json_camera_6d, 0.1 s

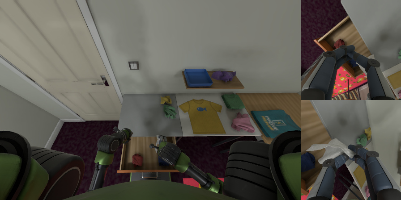R 75 267 699, -1 -22 98, 25 -94 -21, 0, tips 0 1 143, 12 2 146, -12 -2 144. L -153 268 699, 0 48 88, 64 -68 37, 0, tips 0 0 142, 12 1 144, -12 1 144. Base. Head 0 55. Camera 1738, 0 -57 -82
{"right": {"position": [0.075, 0.267, 0.699], "rotation": [-0.968, -0.241, -0.063, 0.249, -0.945, -0.213], "gripper": 0.000, "thumb": [0.000, 0.001, 0.143], "index": [0.012, 0.002, 0.146], "middle": [-0.012, -0.002, 0.144]}, "left": {"position": [-0.153, 0.268, 0.699], "rotation": [-0.772, -0.558, 0.304, 0.636, -0.676, 0.372], "gripper": 0.000, "thumb": [0.000, 0.000, 0.142], "index": [0.012, 0.001, 0.144], "middle": [-0.012, 0.001, 0.144]}, "base": [0.000, 0.000, 0.000], "head": [-0.001, 0.959]}

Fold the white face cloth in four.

{"right": {"position": [0.075, 0.271, 0.699], "rotation": [-0.969, -0.241, -0.063, 0.249, -0.945, -0.210], "gripper": 0.000, "thumb": [0.000, 0.025, 0.126], "index": [0.012, -0.022, 0.132], "middle": [-0.012, -0.021, 0.132]}, "left": {"position": [-0.153, 0.271, 0.699], "rotation": [-0.772, -0.556, 0.307, 0.635, -0.675, 0.377], "gripper": 0.000, "thumb": [0.000, -0.011, 0.136], "index": [0.012, 0.010, 0.139], "middle": [-0.012, 0.010, 0.139]}, "base": [0.000, 0.000, 0.000], "head": [-0.002, 0.959]}
